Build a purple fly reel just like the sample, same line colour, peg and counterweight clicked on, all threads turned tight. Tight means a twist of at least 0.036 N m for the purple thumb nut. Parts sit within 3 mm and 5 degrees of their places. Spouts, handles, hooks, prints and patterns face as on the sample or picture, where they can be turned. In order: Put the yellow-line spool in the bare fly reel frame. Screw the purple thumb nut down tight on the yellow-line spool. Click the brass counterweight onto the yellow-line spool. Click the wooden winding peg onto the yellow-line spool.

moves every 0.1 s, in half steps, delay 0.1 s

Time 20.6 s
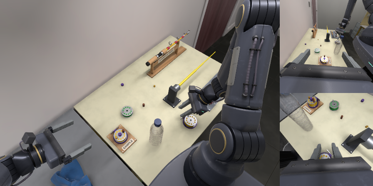C555 R542698361446584493487500599032e573571358 L447653314570535562567497426110e437571241

R414488537503466484500
R413494543505468485500
R411496548507468486500
R412500551506468487500
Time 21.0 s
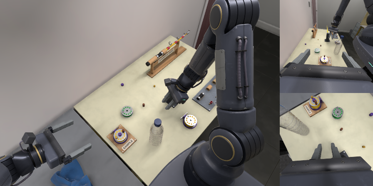C555 R523697370459590484462500593029e553570356 L446653314570535562567497426110e437571241

R415502553506470487500
R418504556509470486500
R419506559509470486500
R422510563510470489500
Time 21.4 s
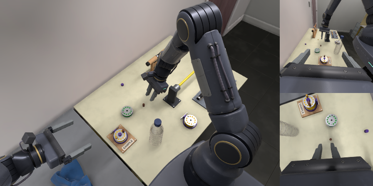C555 R504698383473594480442500581029e533576354 L446653314570535562567497426110e437570240

R423512565510468489500
R424516568511468490500e427568501
R425518569513468491500
R429520570513466491500
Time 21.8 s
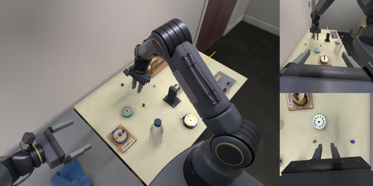C555 R488701397486597483424500565029e518590354 L446653314570535562567497426110e437570240

R435522571515466492500
R442526567517466492500
R449528562517466492500
R460530552516468494500
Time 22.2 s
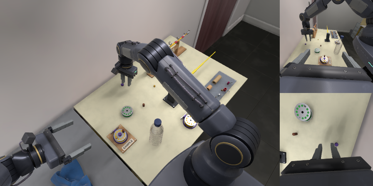C555 R475707411496599490410501544029e511609357 L446653314570535562567497426110e437570240

R470530541515470496500
R481528526512474497500
R491522514510480498500
R499516506
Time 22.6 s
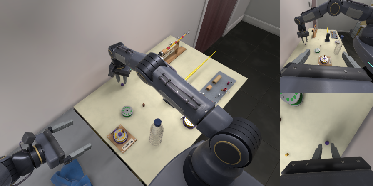C555 R470713418500600499404501526029e509622358 L446653314570535562567497426110e437570240

R500510500502496501500
R503504499
R503502499502500501500
hold
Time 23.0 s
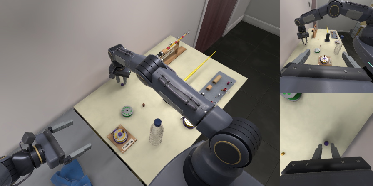C555 R470715418500600500403500525029e509623358 L446653314570535562567497426110e437570240

R501498498
hold
hold
R503510499
R504520500
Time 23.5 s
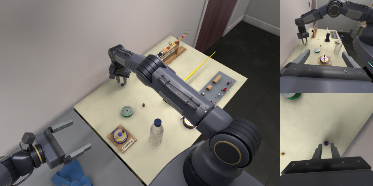C555 R470716418500600500403500525029e509623358 L446653314570535562567497426110e437570240

R504520500
R502512501
hold
R501502498
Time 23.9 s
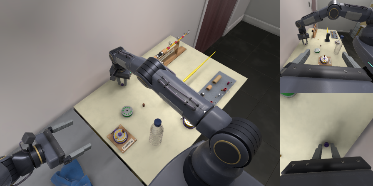C555 R470719419500600500403500525029e509627359 L446653314570535562567497426110e437570240

hold
R504500497500500500479
hold
hold
hold
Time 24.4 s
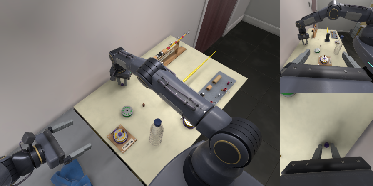C555 R471720419500600500403500525029e509627359 L446653314570535562567497426110e437570240

R501498498
hold
hold
hold
hold
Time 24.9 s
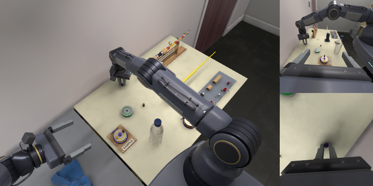C555 R470720419500600500403500525015e509627359 L446653314570535562567497426110e437570240

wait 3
R502482496
R504466495500496500500
R518456486500484500500
R536458471500474500500
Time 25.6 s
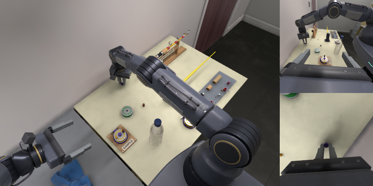C555 R471715418500600500402500522015e509619358 L446653314570535562567497426110e437570240

R555464453500468500500
R572470441500466500500
R581478432498468499500
R586484430499470497500e528420482
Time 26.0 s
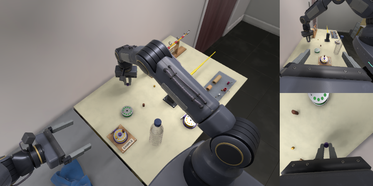C555 R483708408499600501400499498015e513596354 L446653314570535562567497425110e437570240

R586488430499472497500e530430483
R587490433498472499500e538438489
R590490432498472499500
R591492435498474499500
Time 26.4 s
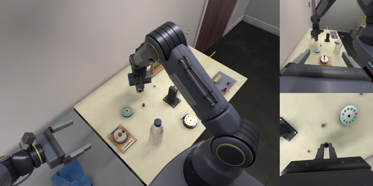C555 R502706393500600500403500477015e522582351 L446653314570535562567497425110e437570240

R590492436498474499500
R590494436500474500500
R590494436500472500500
R591494439499472497500
